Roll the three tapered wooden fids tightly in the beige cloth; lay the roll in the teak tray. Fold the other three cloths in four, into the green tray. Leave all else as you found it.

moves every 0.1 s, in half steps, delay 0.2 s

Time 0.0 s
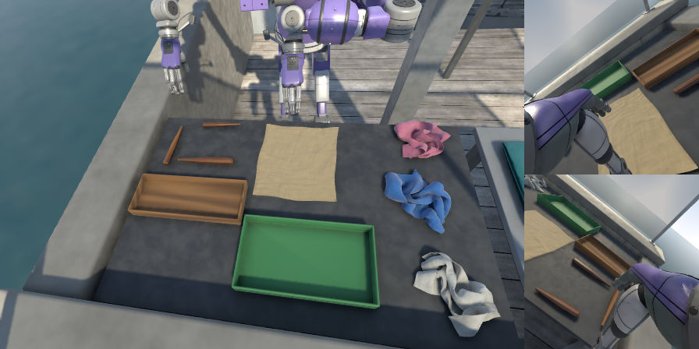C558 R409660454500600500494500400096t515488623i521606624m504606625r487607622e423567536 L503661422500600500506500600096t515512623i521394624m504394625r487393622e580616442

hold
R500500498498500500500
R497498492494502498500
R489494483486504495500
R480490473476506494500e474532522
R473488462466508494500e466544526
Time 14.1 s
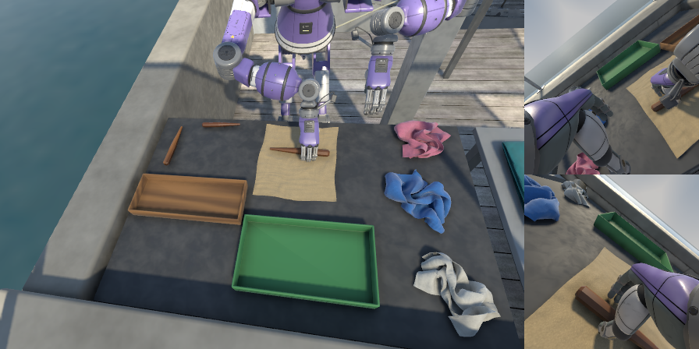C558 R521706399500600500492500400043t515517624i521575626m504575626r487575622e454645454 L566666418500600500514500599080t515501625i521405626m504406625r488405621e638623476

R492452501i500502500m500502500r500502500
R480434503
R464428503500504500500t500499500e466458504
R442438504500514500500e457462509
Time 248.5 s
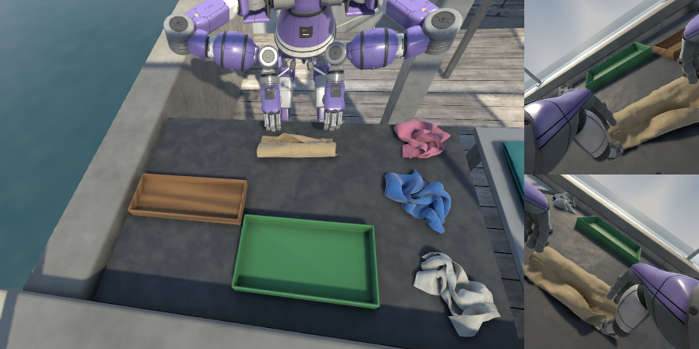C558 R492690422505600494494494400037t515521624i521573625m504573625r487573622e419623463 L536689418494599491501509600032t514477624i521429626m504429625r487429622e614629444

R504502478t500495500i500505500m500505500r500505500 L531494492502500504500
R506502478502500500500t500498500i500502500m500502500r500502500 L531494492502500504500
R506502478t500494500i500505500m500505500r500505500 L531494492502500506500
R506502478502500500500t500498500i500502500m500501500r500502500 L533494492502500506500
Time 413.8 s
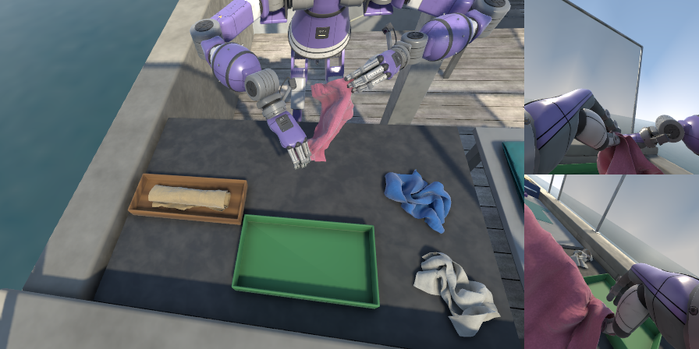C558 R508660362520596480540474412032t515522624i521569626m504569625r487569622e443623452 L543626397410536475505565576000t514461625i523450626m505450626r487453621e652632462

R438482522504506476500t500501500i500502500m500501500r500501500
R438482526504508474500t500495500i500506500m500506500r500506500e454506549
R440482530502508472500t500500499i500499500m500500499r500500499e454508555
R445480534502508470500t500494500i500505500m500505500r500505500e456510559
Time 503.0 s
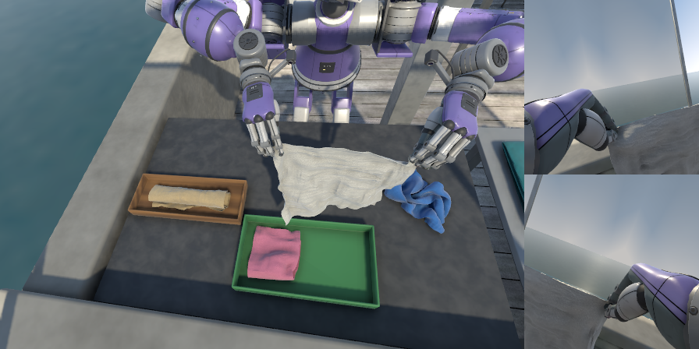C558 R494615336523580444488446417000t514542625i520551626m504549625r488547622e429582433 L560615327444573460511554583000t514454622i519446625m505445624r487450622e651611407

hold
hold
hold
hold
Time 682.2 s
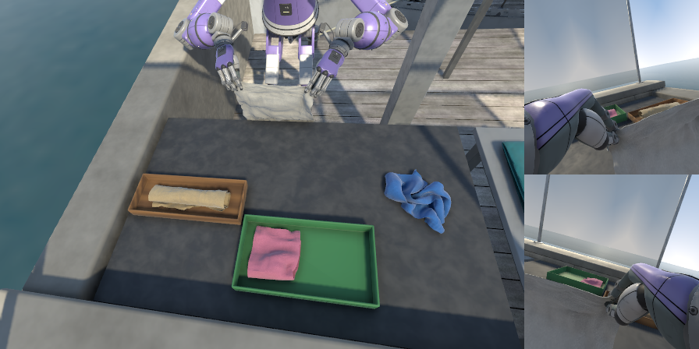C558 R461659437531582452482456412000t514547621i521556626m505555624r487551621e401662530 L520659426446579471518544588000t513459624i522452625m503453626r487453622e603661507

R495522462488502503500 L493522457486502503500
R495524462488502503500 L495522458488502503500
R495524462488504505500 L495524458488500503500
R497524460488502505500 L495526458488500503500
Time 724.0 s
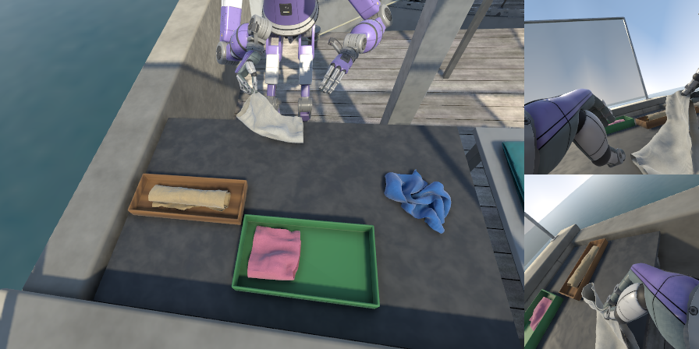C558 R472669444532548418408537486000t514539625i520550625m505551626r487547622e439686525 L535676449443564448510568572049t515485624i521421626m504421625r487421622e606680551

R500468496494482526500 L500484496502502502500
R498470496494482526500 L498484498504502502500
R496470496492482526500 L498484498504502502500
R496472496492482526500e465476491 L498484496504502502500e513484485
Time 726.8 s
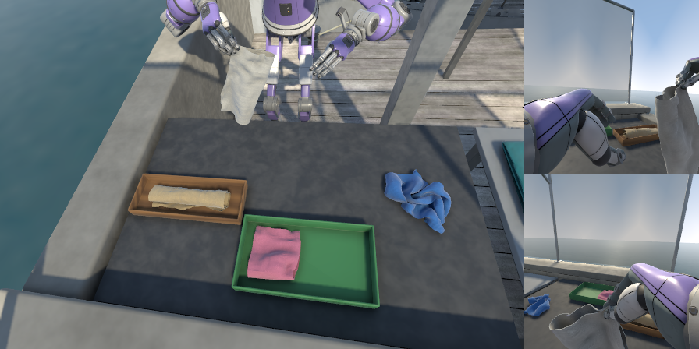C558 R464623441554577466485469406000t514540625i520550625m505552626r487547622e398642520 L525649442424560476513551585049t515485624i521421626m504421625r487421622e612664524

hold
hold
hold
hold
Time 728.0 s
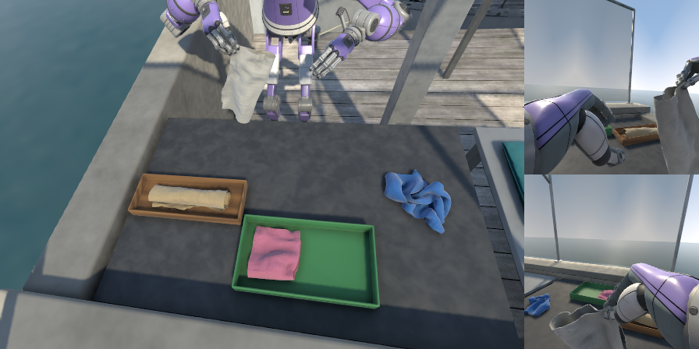C558 R464623441554577466486469406000t514540625i520550625m505552626r487547622e398642520 L525649442424560476513550586049t515485624i521421626m504421625r487421622e612664524

hold
hold
hold
hold
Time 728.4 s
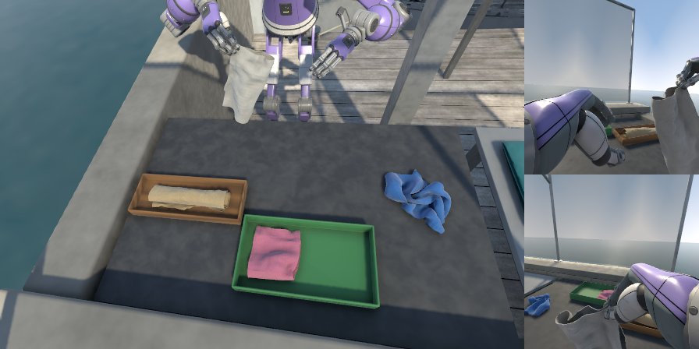C558 R464623441554577466486469406000t514540625i520550625m505552626r487547622e398642520 L525649442424560476513550586049t515485624i521421626m504421625r487421622e612664524

hold
hold
hold
hold
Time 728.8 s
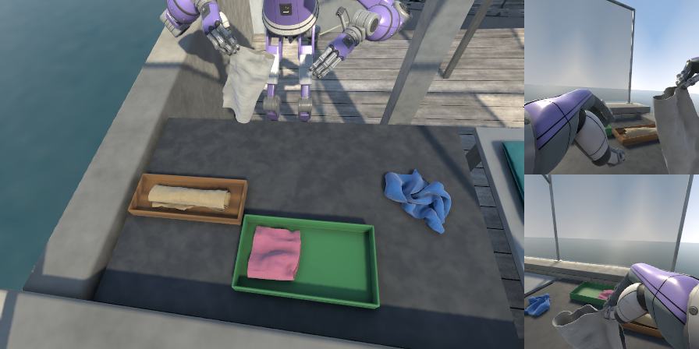C558 R464623441554577466486469406000t514540625i520550625m505552626r487547622e398642520 L525649442424560476513550586049t515485624i521421626m504421625r487421622e612664524

hold
hold
hold
hold
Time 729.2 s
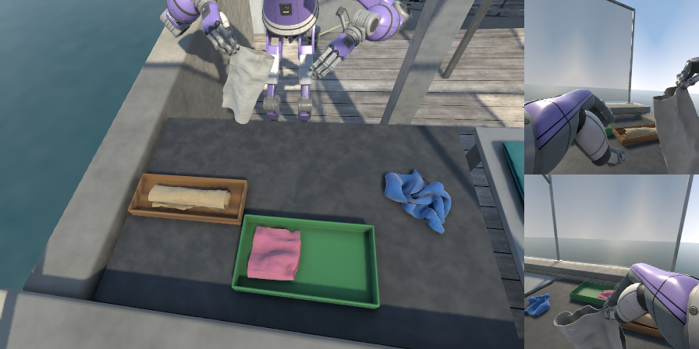C558 R464623441554577466486469406000t514540625i520550625m505552626r487547622e398642520 L525649442424560476513550586049t515485624i521421626m504421625r487421622e612664524

hold
L496490500504502504500t500501500i500499500m500499500r500499500
L488480497508504507500t500502500i500498500m500498500r500498500
L482470495509504509500
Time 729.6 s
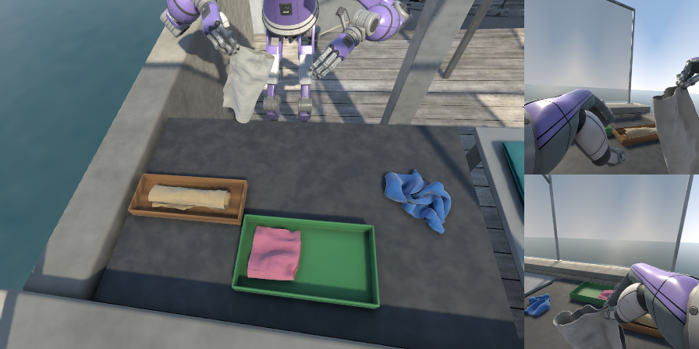C558 R464623441554577466486469406000t514540625i520550625m505552626r487547622e398642520 L525649442424560476513550586049t515485624i521421626m504421625r487421622e612664524

L478466492511504511500t501502500i500498500m500498500r500498500
L474466492513506511500
L472466492515506513500t500502500i500498500m500498500r500498500
L470470492513506513500i500499500
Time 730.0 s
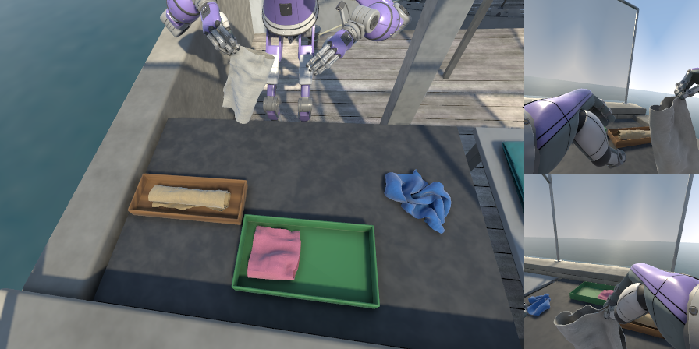C558 R464623441554577466486469406000t514540625i520550625m505552626r487547622e398642520 L522644442420557481512546588052t514487624i521419626m504419625r487419622e609663519

L469470492513506511500t500502500i500499500
L464474493513506511500
L462478493511504511500i500499500r501499500
L458484495509504509500
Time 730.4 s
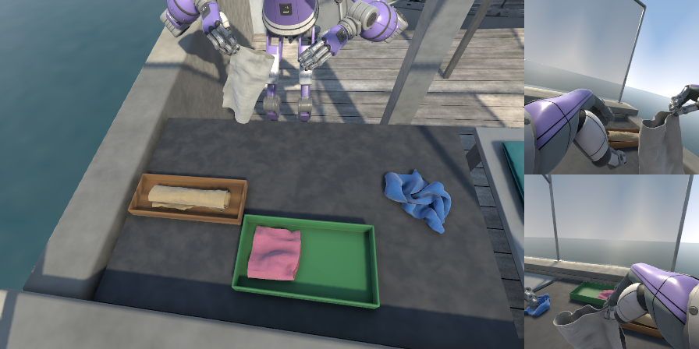C558 R464623441554577466486469406000t514540625i520550625m505552626r487547622e398642520 L516637440415552491513537592056t515488624i521418626m504417625r487417622e604663510

L458488495508502507500
L456494495504502504500
L456500497
L458508499
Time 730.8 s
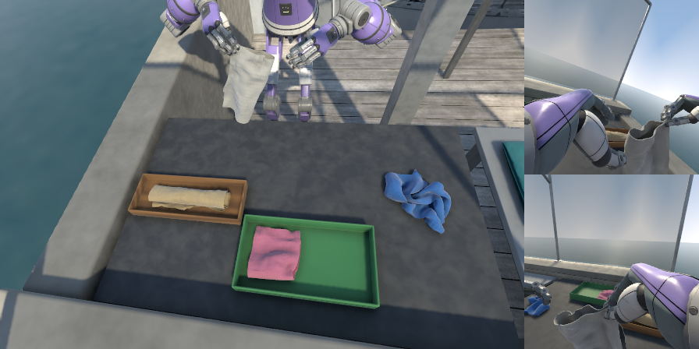C558 R464623441554577466486469406000t514540625i520550625m505552626r487547622e398642520 L506632439411546499514530594057t515489624i521417626m504417625r488416621e597664504

L458514499t500499500i500501500r500501500
L460522499
L464524499i499500500
L472520500i500501500m500501500
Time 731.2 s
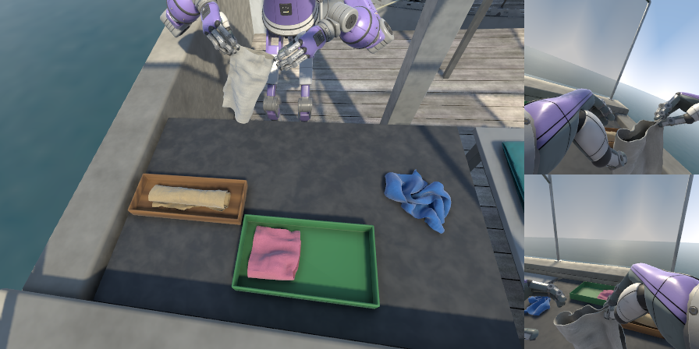C558 R464623441554577466486469406000t514540625i520550625m505552626r487547622e398642520 L497634439411545499514530594057t515489624i521417626m504417625r488416621e589666500

L484512501
L492508501
hold
hold
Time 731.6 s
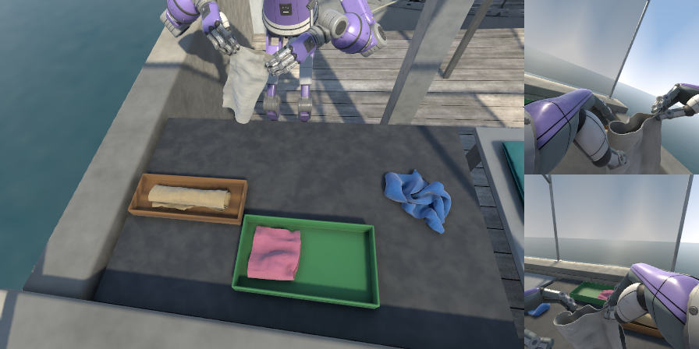C558 R464623441554577466486469406000t514540625i520550625m505552626r487547622e398642520 L491638439411545499514530594056t515489624i521418626m504418625r488417622e585669500

hold
Lt500498500i500501500m500501500r500502500
Lt500491500i500505500m500503500
Lt500495500i500504500m500504500r500505500
Lt500492499i500505499m500503499
L502500500t500501500i500501500m500502500r500502500
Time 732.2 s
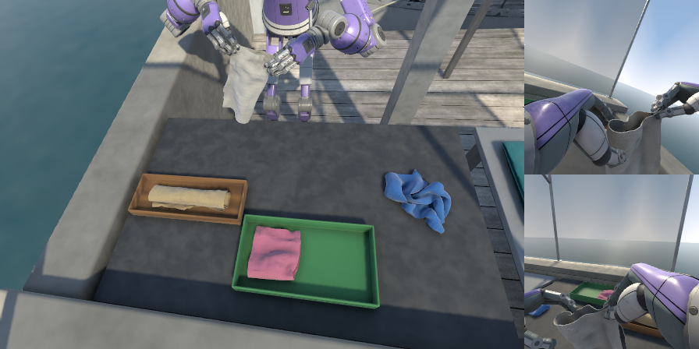C558 R464623441554577466486469406000t514540625i520550625m505552626r487547622e398642520 L490638439411545499514530594049t515484624i521421626m504420625r488419622e585669500

hold
Lt500502500r499503500
Lt500493499i500504499m500502499
L500500498t500499500i500502500m500502500r500502500
Lt500493500i500505500m500503500r500501500
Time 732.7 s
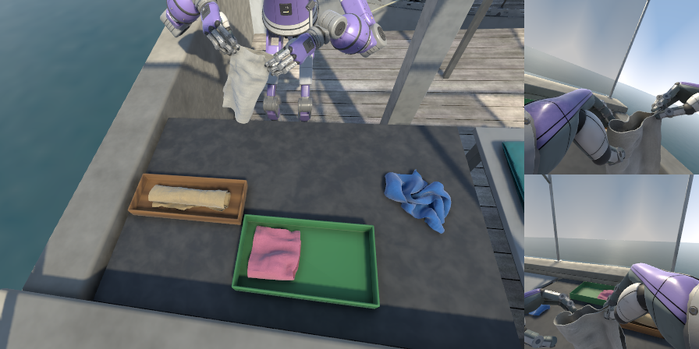C558 R464623441554577466486469406000t514540625i520550625m505552626r487547622e398642520 L491638439411545499514530594046t515483624i521423625m504422625r488422622e585669500

Lt501487498i500508499m500505499r500503500
Lt500499500i500503500m500504500
Lt500495499i500504499
Lt499507502i500497501
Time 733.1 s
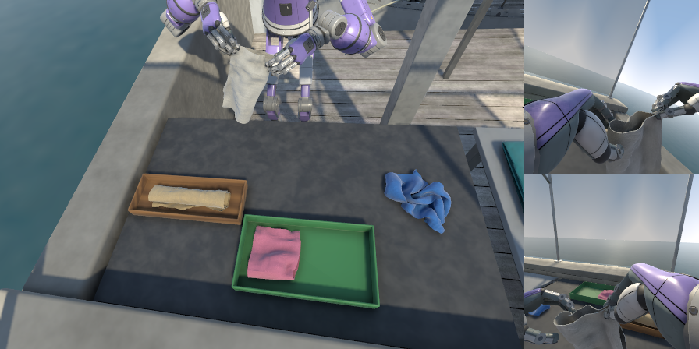C558 R464623441554577466486469406000t514540625i520550625m505552626r487547622e398642520 L491638439411545499514530594034t515476624i521428625m504426625r487425622e585669500

Lt500504501r500503500
Lt500497500i500502500m500502500
Lt500499500i500502500r500502500
Lt500493499i500504500r500501500
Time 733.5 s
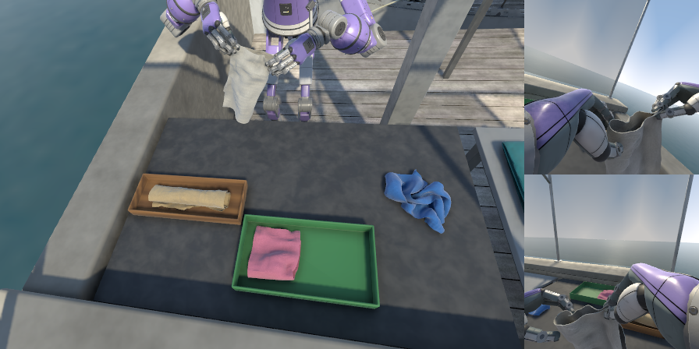C558 R464623441554577466486469406000t514540625i520550625m505552626r487547622e398642520 L491638439411545499514530594033t515476624i521429625m504428625r487428622e585669500

L502500500t501488497i500507499m500504499r500505500
Lt500501500i499500500m500501500r500504500
Lt500494499i500505499m500503500r500506500
Lt501487497i500508498m500505499
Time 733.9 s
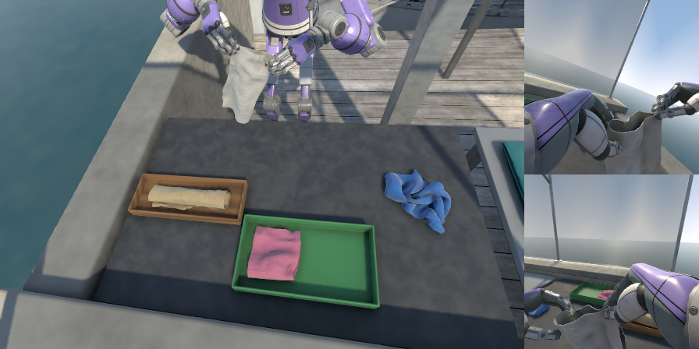C558 R464623441554577466486469406000t514540625i520550625m505552626r487547622e398642520 L491638439411545499514530594023t515470623i521433625m504431625r487431622e585669500

Lt502477492i500514496m500508498
Lt502480492i499512496m500508498r500503500
Lt502487494i499509497m500506498r500504500
Lt502488495m501504499
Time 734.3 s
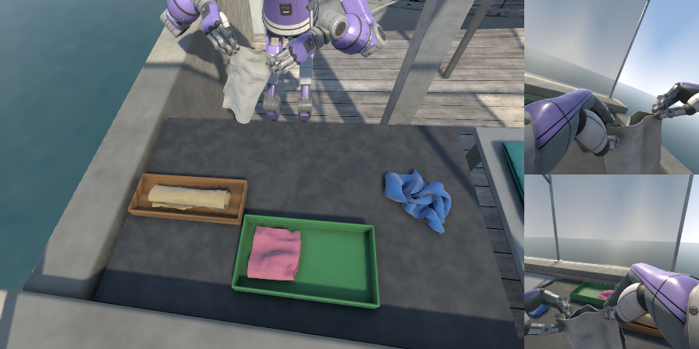C558 R464623441554577466486469406000t514540625i520550625m505552626r487547622e398642520 L491638439411545499514530594003t516457620i521442623m504436624r487437622e585669500

Lt502487495i500511497m501504499r500503500
L502500500r500503500
Lt502486494i500512496m500504499r500503500
Lt502485493i499513495m500505499r500503500
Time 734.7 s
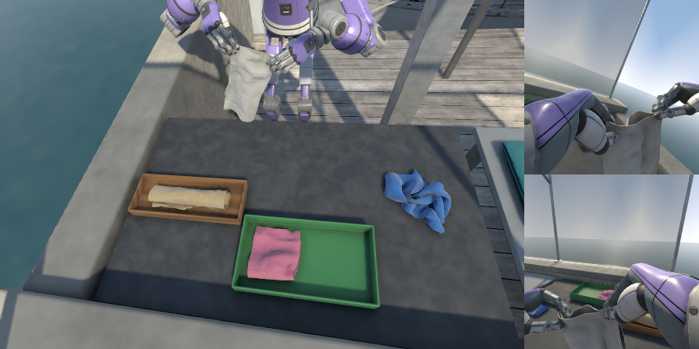C558 R464623441554577466486469406000t514540625i520550625m505552626r487547622e398642520 L491638439411545499514530594000t516455620i520442624m504441623r487440622e585669500

Li499514495
hold
Lt502484493m500505498r500501500
Li500515495r500502500
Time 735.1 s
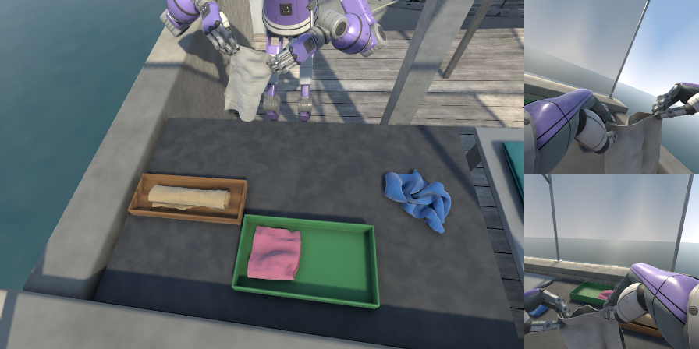C558 R464623441554577466486469406000t514540625i520550625m505552626r487547622e398642520 L491638439411545499514530594000t516455620i520442624m505443624r487444622e585669500

hold
Lt502483492m500505498
Li498515494m500506498r500501500
Lt502483492i498515494
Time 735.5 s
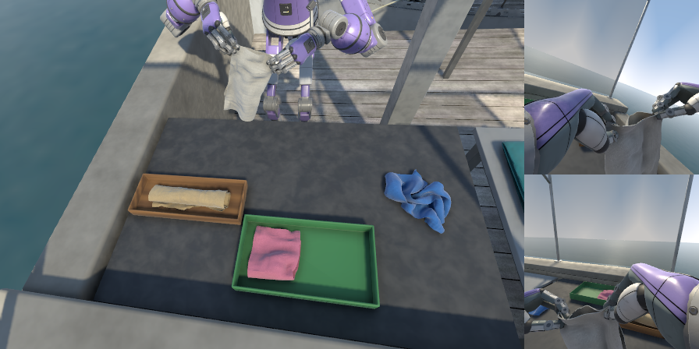C558 R464623441554577466486469406000t514540625i520550625m505552626r487547622e398642520 L491638439411545499514530594000t516455621i522442625m504443624r487446622e585669500

Lr500501500
Li499516494
Lt503482492
Lm500506498r500501500
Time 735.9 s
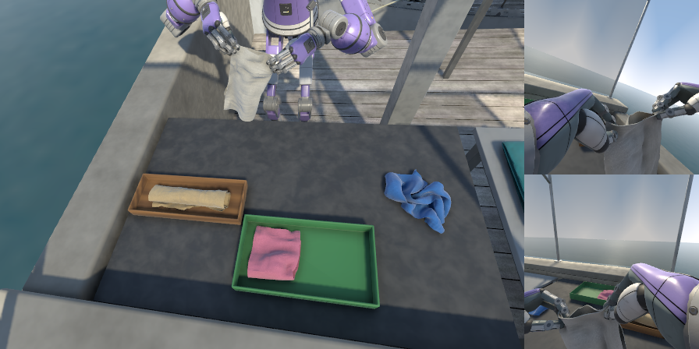C558 R464623441554577466486469406000t514540625i520550625m505552626r487547622e398642520 L491638439411545499514530594000t516454621i522443625m504444624r487447622e585669500

hold
Li498517493m501507497
Lt502481491m501507497r500501500
hold
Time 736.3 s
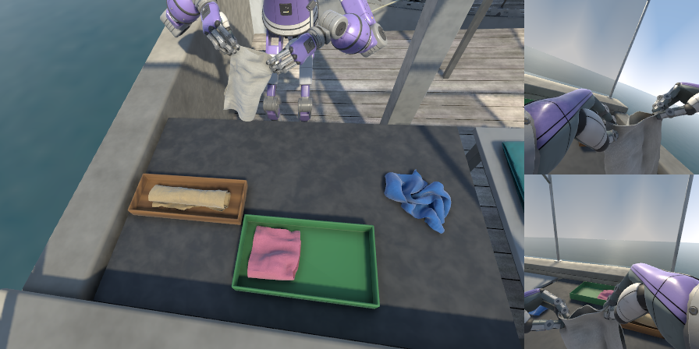C558 R464623441554577466486469406000t514540625i520550625m505552626r487547622e398642520 L491638439411545499514530594000t516454621i522442626m504444625r487448622e585669500

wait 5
R508504505498498500500 L510496503498498498500
R517508509496498498500 L522494506496496494500
R529514512494498498500 L531492508493496489500
R535514515492498497500 L537490511491496487500
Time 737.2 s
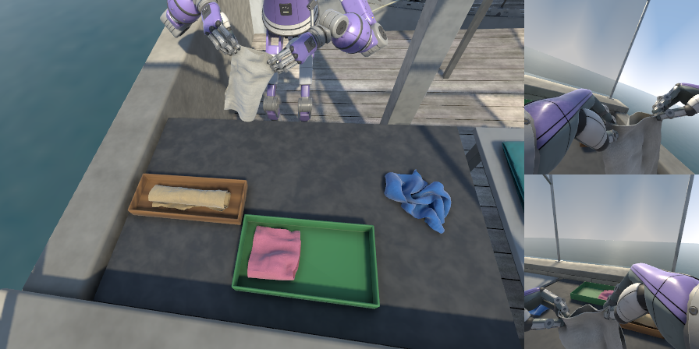C558 R465624441554577466486469406000t514540625i520550625m505552626r487547622e398642521 L492638439411545499514530594000t516454621i522442626m504444625r487449622e586669500

R537518515492498497500 L541488511489494485500
R535518515492498497500 L539488513489494485500
R535518515492498497500 L539488511491494487500
R535516515492500497500 L539488511491494487500
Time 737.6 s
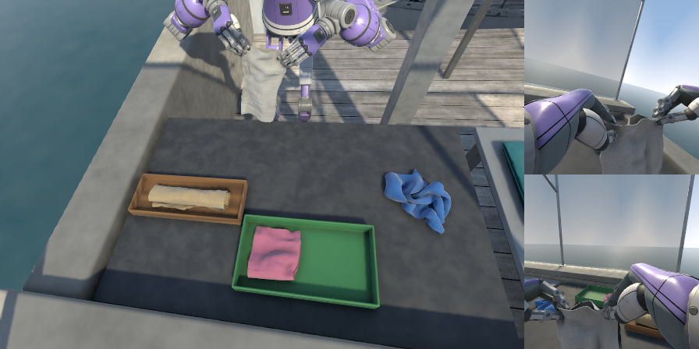C558 R473627444557573462487463408000t514540625i520550625m505552626r487547622e399646521 L501636441416554491513536592000t516454621i522442626m504444625r487449622e592666502

R537516515492500497500 L539490511489496485500
R535516515494498498500e510518497 L537490511489496487500
R527514510494498498500e508512499 L530492508493496489500
R518508507 L520494507496496494500
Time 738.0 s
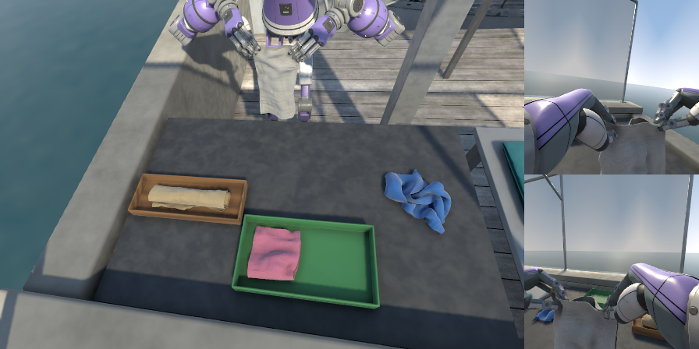C558 R481631447558570458486458410000t514540625i520550625m505552626r487547622e402651520 L509633443423561483513542590000t516454621i522442626m504444625r487449622e600662505

L510496503498498496500
R502502500
hold
hold
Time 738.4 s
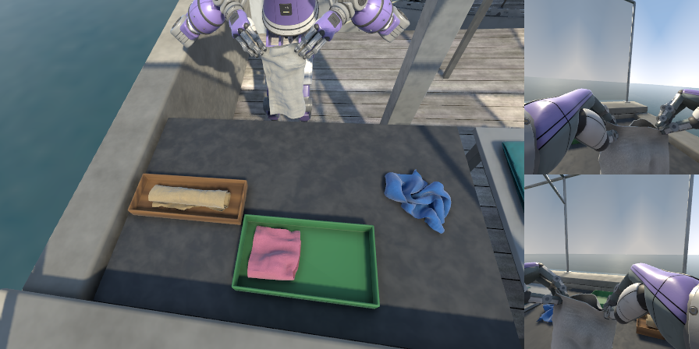C558 R484632448559569457486456411000t514540625i520550625m505552626r487547622e403653520 L513633444426564480513544589000t516454621i522442626m504444625r487449622e603659507

hold
hold
hold
hold
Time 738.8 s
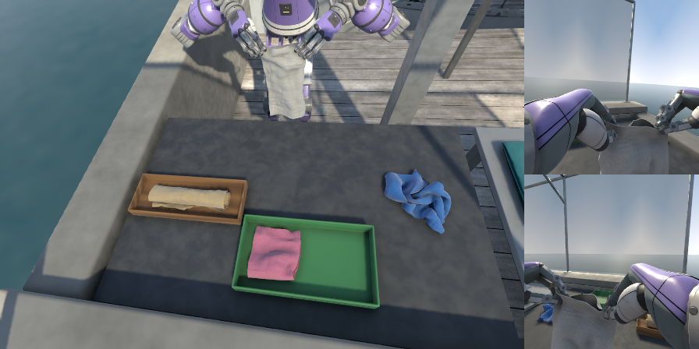C558 R484632448559569458487457411000t514540625i520550625m505552626r487547622e403653520 L513633444426564480513544589000t516454621i522442626m504444625r487449622e603659507

hold
hold
hold
hold
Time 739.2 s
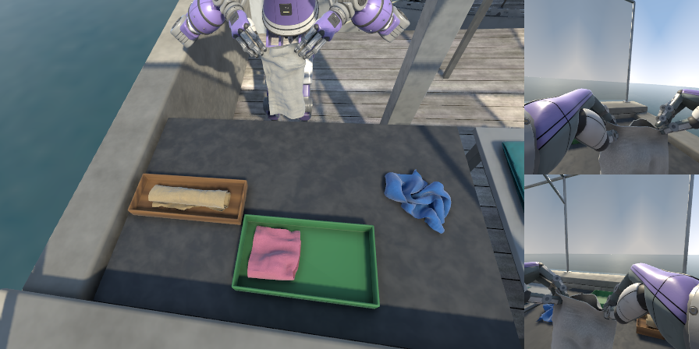C558 R484632448559569458487457411000t514540625i520550625m505552626r487547622e403653520 L513633444426564480513544589000t516454621i522442626m504444625r487449622e603659507

hold
B503501500
B509505500
B517509500
B525514500
B533518500
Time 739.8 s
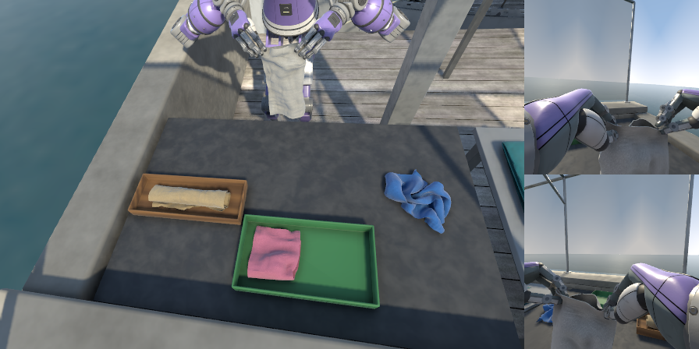C558 R484632447559569457486456411000t514540625i520550625m505552626r487547622e404653518 L513632443426564480513544589000t516454621i522442626m504444625r487449622e604659505

B540521500
B546525500
R500502498 B551528500
B555530501
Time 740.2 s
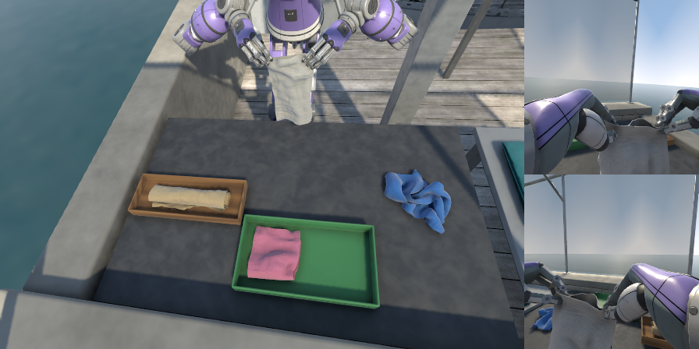C558 R489632433559569457486456411000t514540625i520550625m505552626r487547622e409653504 L519632428426564480513544589000t516454621i522442626m504444625r487449622e609659491

B559531501
B562533500
B563534500
B563534500
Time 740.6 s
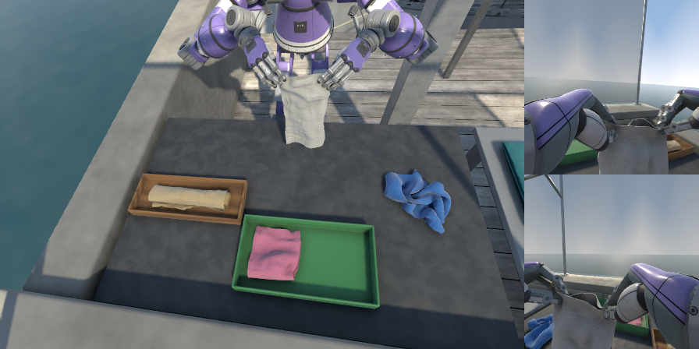C558 R499632408559569458487456411000t514540625i520550625m505552626r487547622e418653479 L528632404426564480513544589000t516454621i522442626m504444625r487449622e618659466

B561533500
B559532500
B555530501
B551528501
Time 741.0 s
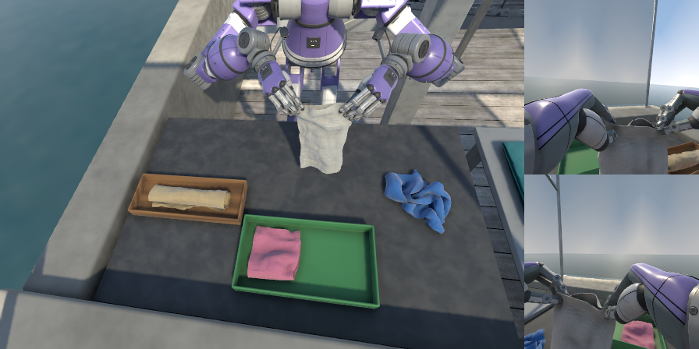C558 R509632379559569458487457411000t514540625i520550625m505552626r487547622e429653451 L539633375426564480513544589000t516454621i522442626m504444625r487449622e629659438

B546525500
B539521500
R498498504498500500500 B532517500
B525513500
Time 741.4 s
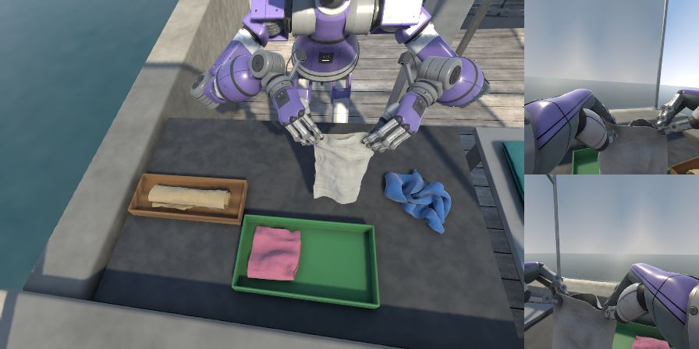C558 R519633355559569458487457411000t514540625i520550625m505552626r487547622e438653427 L548633350426564480513543589000t516454621i522442626m504444625r487449622e638659414

B518509500
B510505500
hold
hold
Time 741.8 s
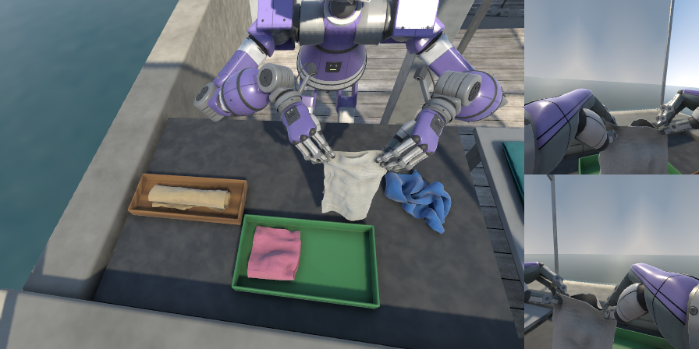C558 R523632343559569457487456411000t514540625i520550625m505552626r487547622e442653415 L552633338426564480513543589000t516454621i522442626m504444625r487449622e642659402

hold
hold
hold
hold
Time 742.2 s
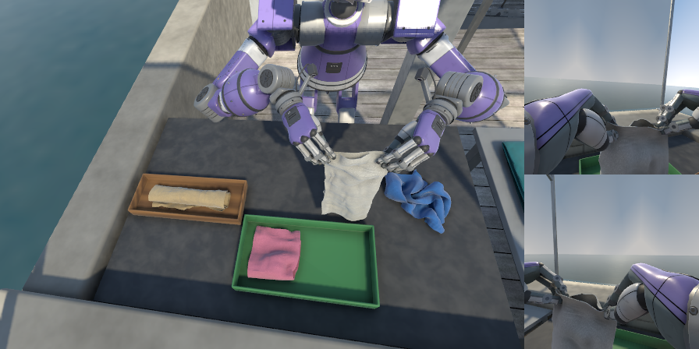C558 R523632343559568457487456411000t514540625i520550625m505552626r487547622e442653414 L552632338426564480513544589000t516454621i522442626m504444625r487449622e642659401

hold
hold
hold
hold
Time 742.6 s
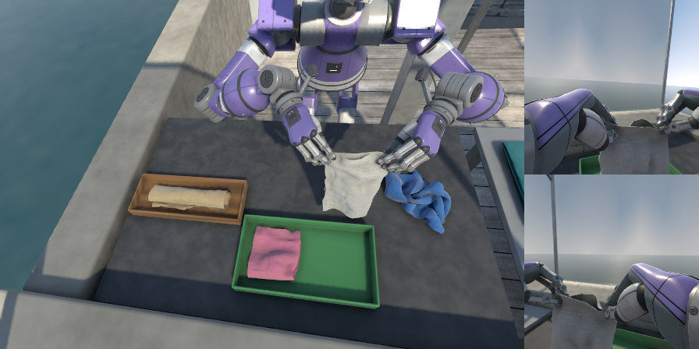C558 R523632342559569457487456411000t514540625i520550625m505552626r487547622e442653414 L552633338426564480513544589000t516454621i522442626m504444625r487449622e643659401

hold
R498510502498500500500 L498510502498500500500
R496524504494500502500 L496522506494498500500
R492534505492500501500 L491532507492498499500
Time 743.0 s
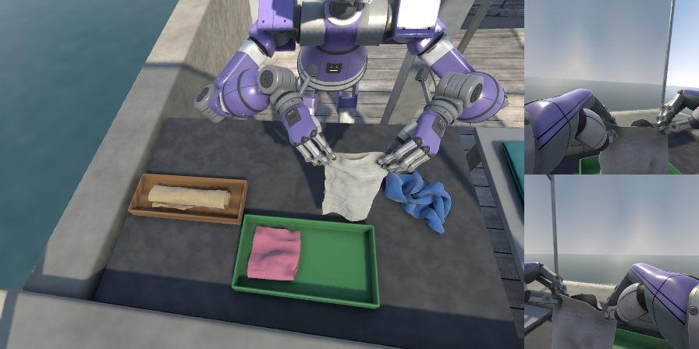C558 R523632342559569457487456411000t514540625i520550625m505552626r487547622e442653414 L552633338426564480513544589000t516454621i522442626m504444625r487449622e643659401

R490540505492498501500 L490538505490498499500
R490542497490498501500 L488542495488498499500
R491538485490500503500 L491538485488498499500
R492532473492502503500 L492532475492500499500
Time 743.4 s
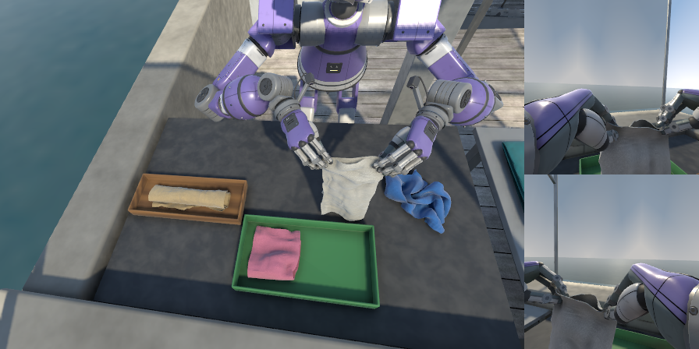C558 R522638343558567454487452413000t514540625i520550625m505552626r487547622e440658420 L551638339426563476512548587000t516454621i522442626m504444625r487449622e642664405

R492526465494502504500 L492526467494500500500
R495522462494502502500 L493520461494498500500
R495518460494502502500 L493518459494498498500
R493518459496502504500 L495518458494498498500
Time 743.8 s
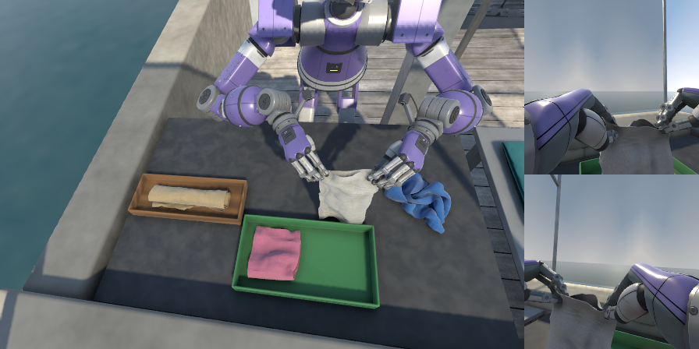C558 R520646338557565450488446417000t514540625i520550625m505552626r487547622e441663423 L549646334427561471512554583000t516454621i522442626m504444625r487449622e639669407

R495518460496502504500e509500489 L495518460494498500500
R495520462494502502500 L495520462494498500500
R495520462492500501500 L495520462494500500500
R495522464492500501500 L495522464492500499500
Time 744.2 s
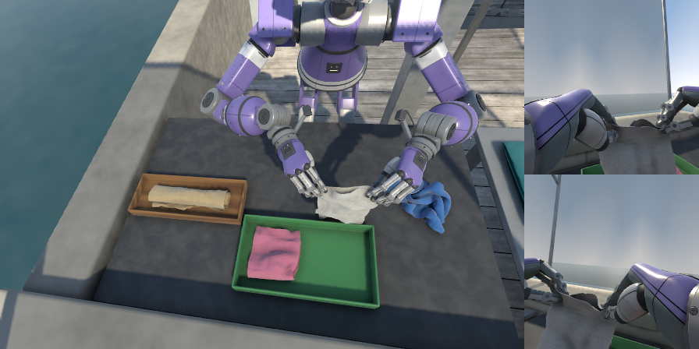C558 R518650329555565447489443419000t514540625i520550625m505552626r487547622e444664421 L547650325428561467511558581000t516454621i522442626m504444625r487449622e636670404

R495524464494502502500 L497524464492498499500
R495524464494502502500 L495524464492498499500
R495524462492502503500 L495522464492498501500
R495522462492502503500 L497522462494498502500
